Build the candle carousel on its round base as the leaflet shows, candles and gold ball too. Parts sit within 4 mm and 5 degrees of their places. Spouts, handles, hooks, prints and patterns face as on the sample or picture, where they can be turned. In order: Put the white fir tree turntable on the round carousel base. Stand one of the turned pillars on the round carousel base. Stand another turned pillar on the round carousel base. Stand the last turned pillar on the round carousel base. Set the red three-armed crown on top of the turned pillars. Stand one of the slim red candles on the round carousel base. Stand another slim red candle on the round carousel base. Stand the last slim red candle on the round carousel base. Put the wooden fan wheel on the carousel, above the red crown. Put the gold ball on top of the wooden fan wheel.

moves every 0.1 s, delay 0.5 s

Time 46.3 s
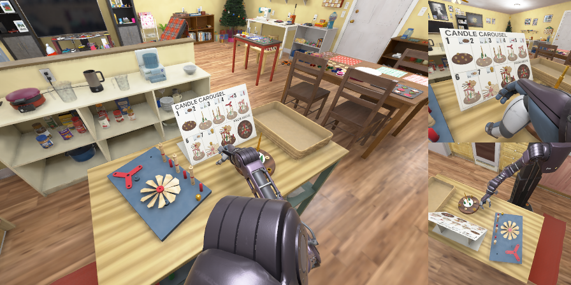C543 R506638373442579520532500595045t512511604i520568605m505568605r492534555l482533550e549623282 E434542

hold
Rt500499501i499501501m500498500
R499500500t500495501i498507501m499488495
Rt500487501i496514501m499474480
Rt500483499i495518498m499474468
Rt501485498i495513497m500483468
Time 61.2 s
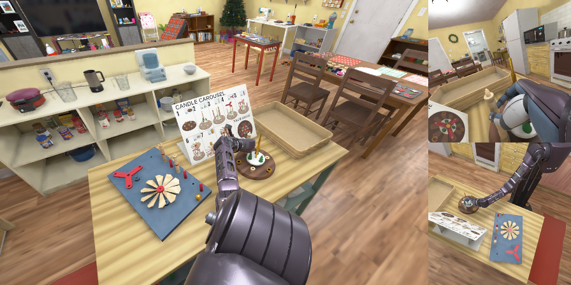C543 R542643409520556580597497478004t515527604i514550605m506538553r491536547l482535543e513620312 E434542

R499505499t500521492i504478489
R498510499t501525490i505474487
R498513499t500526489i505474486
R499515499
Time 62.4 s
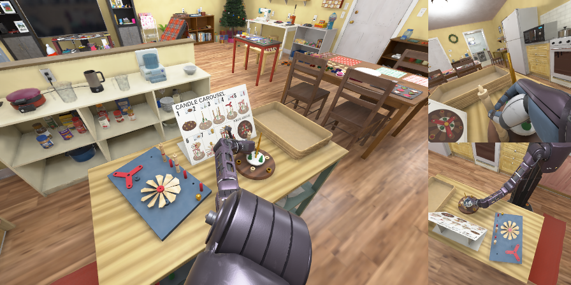C543 R542648409520557580597497478000t517535602i515541602m506538552r491536547l482535543e513619312 E434542

Rt498500500i500497500
R499499499t499500500i500499500
R499498498500499500500t500497500i499506500
R498497497499498500500t500492500i499513500
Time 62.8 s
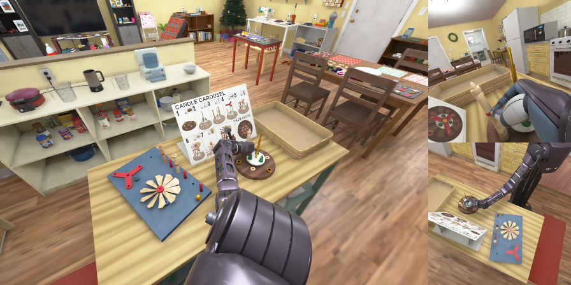C543 R542648408520556580597497478000t514530604i514545605m506536561r492534554l482533549e513619311 E434542

R498496496498497500500i499513500
R496495497496495501500t500495500
R494494498495493501500
R492492499494491501500
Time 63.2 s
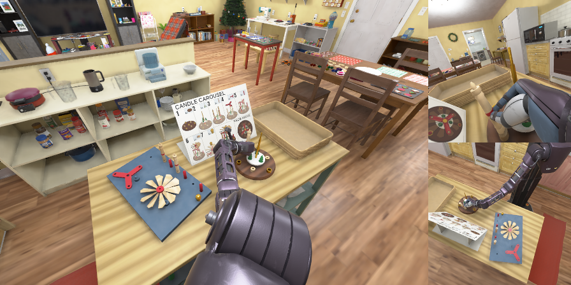C543 R542648408519557580598497478001t512528605i514546605m506537562r492534555l483533550e513620311 E434542

R491491499493489501500
R489490501491487501500
R489490503489485500500
R489489504489484500500
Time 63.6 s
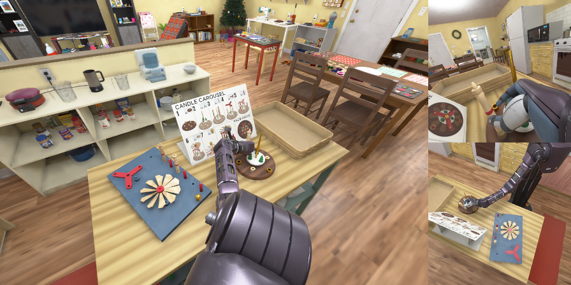C543 R540646407514561578599497485012t512522604i513557605m506537562r492534555l483533550e513621309 E434542

R489488505489483499500
R490487505489483499500
R492487506489484498500
R494487506489484497500
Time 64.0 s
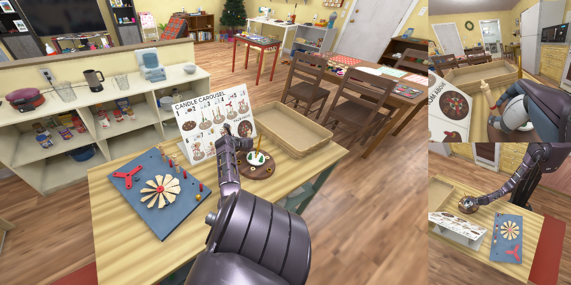C543 R536643408500570571600498502013t512522605i513557605m506537562r492534555l483533550e515621308 E434542

R496487507489484497500
R499486506489484496500
R501485506490484496500
R504486506490484495500
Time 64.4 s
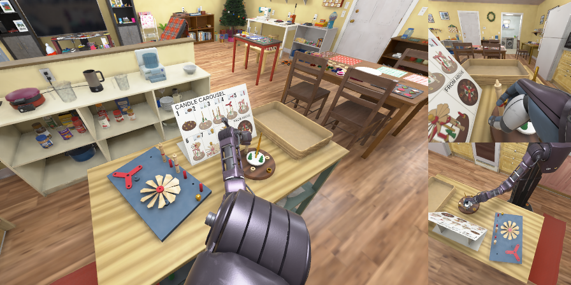C543 R532639410487580558597498525013t512522605i513557605m506537562r492534555l483533550e519619311 E434542

R506487506490484495500
R508488505491484494500
R508488504491484493500
R509488503491484493500
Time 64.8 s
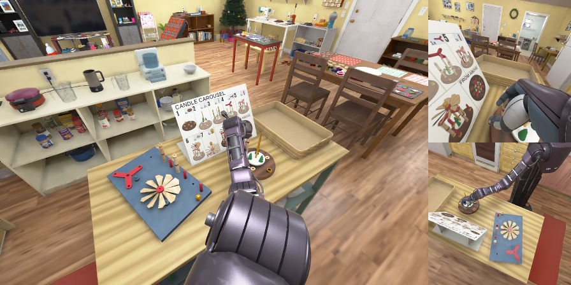C543 R531634412480589542589498546013t512522605i513557605m506537562r492534555l483533550e524614317 E434542

R509489502492484493500
R510490502493484492500
R511489502493484491500
R512489502493484491500e515480509
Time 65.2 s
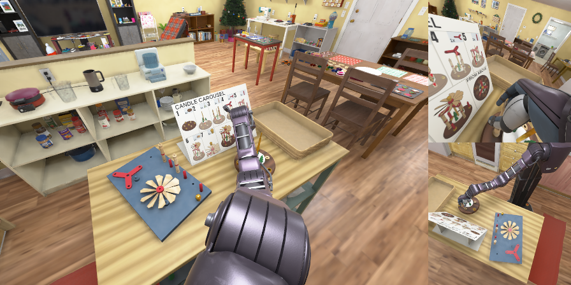C543 R534629414481595523574499567013t512522605i513557605m506537562r492534555l483533550e530607322 E434542

R511488502494485491500
R510488502495486492500
R507489501496489493500
R504492501498492495500
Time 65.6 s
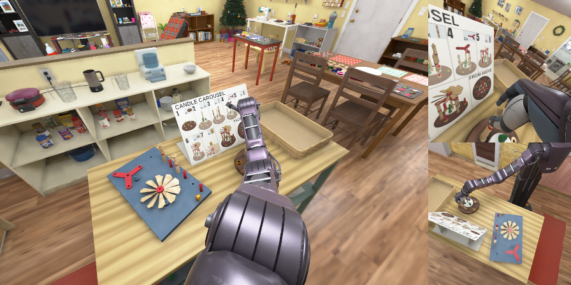C543 R538626415487599511560499580013t512522605i513557605m506537562r492534555l483533550e535601326 E434542

R501494500499495497500
R500496500
R500498499
hold
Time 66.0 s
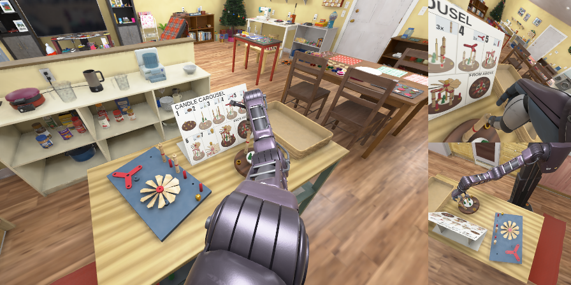C543 R543621416497600501543500590013t512522605i513557605m506537562r492534555l483533550e539594328 E434542

hold
hold
hold
hold
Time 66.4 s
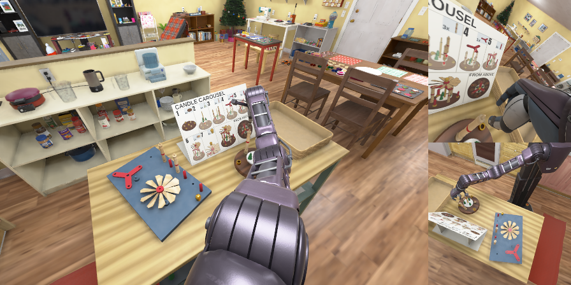C543 R544620416500600500539500592013t512522605i513557605m506537562r492534555l483533550e540592329 E434542

R498500498
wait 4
Rt500495501i500506501m499500505
Rt500484502i501517502m499504521
Rt500475500i504525500m498525537
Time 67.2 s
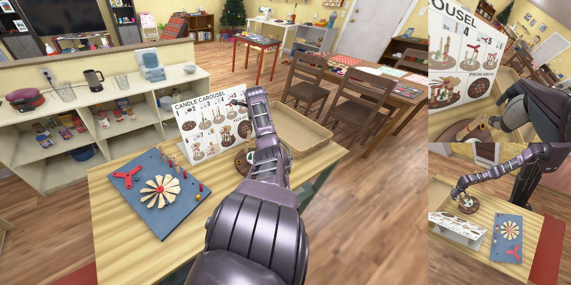C543 R543620416500600500539500592013t512522605i513557605m506537562r492534555l483533550e540593329 E434542

Rt500474497i507524497m498544534
Rm500543519
Rm503530505
Rm502514500
hold
Rm501502500
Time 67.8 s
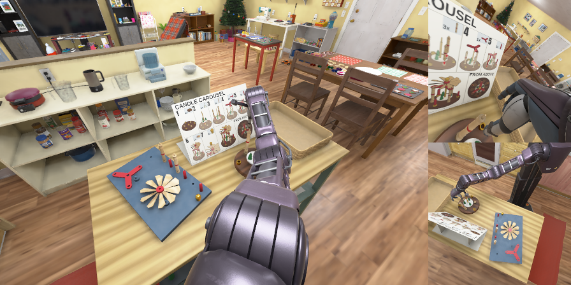C543 R543620416500600500539500592060t512499605i517582606m502559600r492534555l483533550e540593329 E434542

Rt500501501i500499501m500498501
R499497500500499499500t500518501i500484501m500487500
R497493501t500517501i500485501m500488500
R494496504500497500500i500489500m500489500
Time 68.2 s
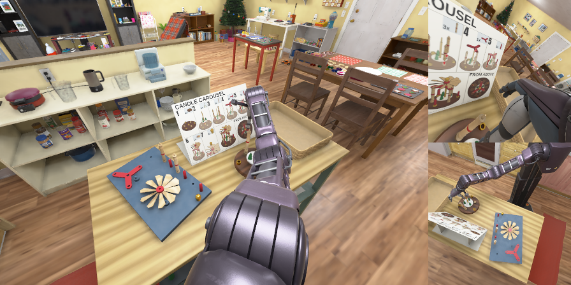C543 R543620416500600500539500592081t512490603i520589604m505589605r492534555l483533550e540593329 E434542

R490506507500495500500t500511500i500489500m500488500
R493515506500494500500t500514500i500488500m500488500
R499521499500493500500t500513500i500489500m500488500
R504521494500494500500t500504500i500495500m500489500
R506516492500495500500t500503500i500494500m500495500
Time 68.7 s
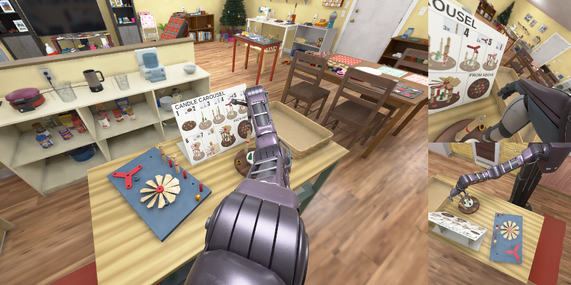C543 R543619417500600500538500592058t512505604i520574605m505578605r492534555l483533550e539592330 E434542

R505510493t500499500i500498500m500499500
R503506495501498500500t501508499i500495499m500497499r499500499l500500499
R501504496t500501500i500499500m500499500r499500500l500500501
R500502498t501510498i499494499m500494499r500500499l500500499
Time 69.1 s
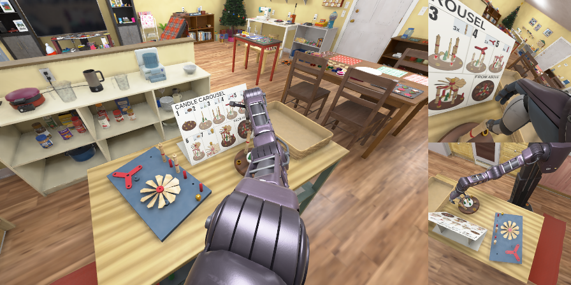C543 R542625418500600500530500595031t512519604i520562606m505563605r492534555l483533550e539593328 E434542

Rt500501500i500499500m500499500r500500501l500500501
R499500499t500498500i500501500
hold
hold
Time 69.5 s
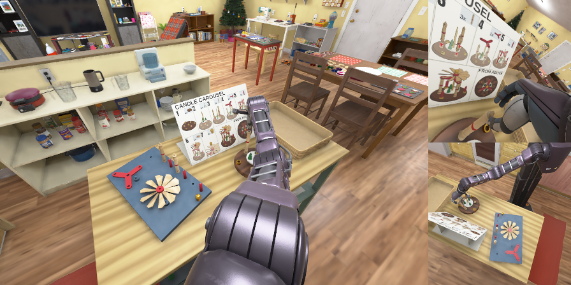C543 R543629416500600500526500597023t513522604i520557605m505558605r492534555l482533549e540596327 E434542

hold
Ri500499500m500499500
R498501497t500504500i500496500m500496500
R498502497i500496500m500496500
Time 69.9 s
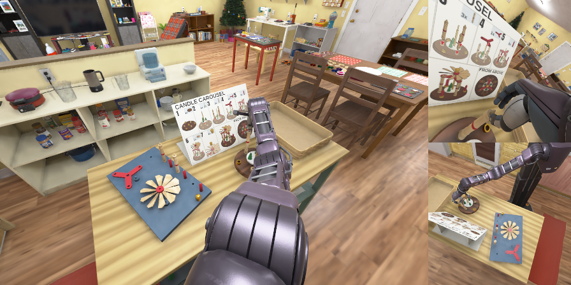C543 R544630416500600500526500597020t513524604i520556605m505557605r492534556l482533550e540596326 E434542

R498503497i500495500m500495500
R499504498t500503500i500495500m500495500
R499504499i500495500m500495500
R499502499t500503500i500496500m500496500
Rt500503500
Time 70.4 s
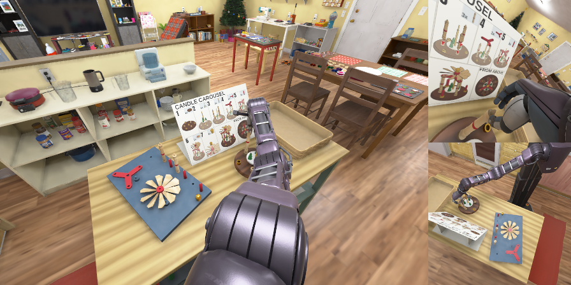C543 R543631416500600500526500597017t513524604i520554605m505554605r491534556l482533550e540597326 E434542

R499500498t500503500m501500500
R499499496t500503501
R498499494t501507498i499495498m500495498r500500499l500500499
R498499493t502519492i498489496m499489495r500500497l500500498
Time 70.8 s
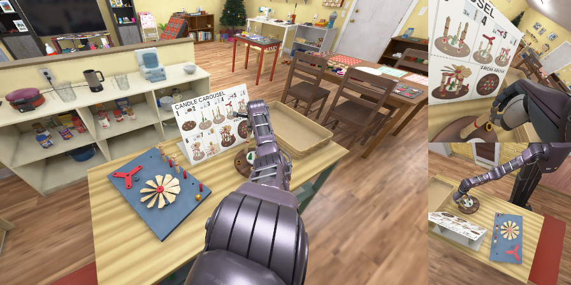C543 R543632416500600500526500597007t513528604i520548605m505548605r491534556l482533550e540597326 E434542

R498499492t501515493i498491497m499491496l501500498
R497499492t501514494l501500498
R497499493t501513495r500500498l501500498
R497499493t500512495r500500498
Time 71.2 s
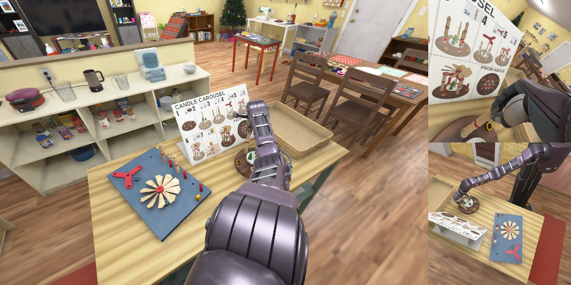C543 R543632415500600500526500597003t513531604i520547605m506547605r491534556l482533550e540598325 E434542

R498499492t500510496i499494498m499494498r500500498l500500498
R498499492t500509497i500495498r500500498l500500498
R498499493t500508497i500496498m500495498r500500498
Rt500506498i500498499m500497498r500500498l500501498
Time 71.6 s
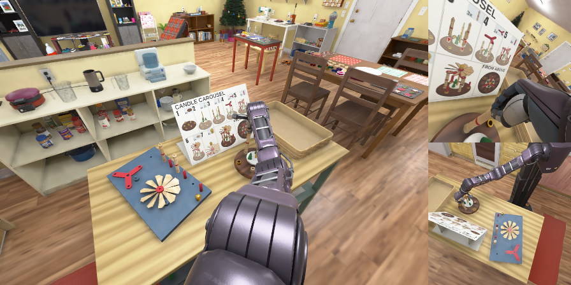C543 R542632412500600501526499597000t513533603i519544605m505545604r492534553l483533548e541600323 E434542

Rt500504499m500498499r500501498
Rt500503499i499499500
Rt500502499m500498500r500501500l500501500
hold
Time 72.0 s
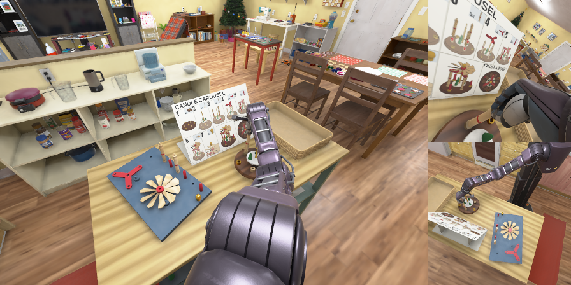C543 R542632410500600501526499597000t513532604i520543604m505544605r492534550l482533545e542602321 E434542

R498500498t500502499m500499499r500500501l500500501
R498501497r500500502
R498505497t500504499m500499499
R499511499t500507498i500498499m500497499r500501500
R500516500499500500500t501511496i500497498m500495498r500501498l500500499
R501519499t501513495i499497499l500501499
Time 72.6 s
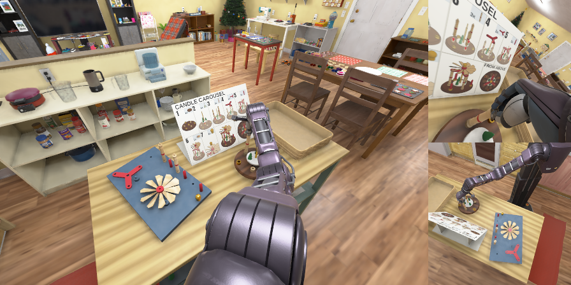C543 R542632410500600500526500597001t513531604i519544605m505545605r492535549l482534544e542602321 E434542

R501522500t501514495i499496499m500495498r500501498l500501499
R501523500t502518493i499495498m500494497l500501499
R500522499
Rt501517494
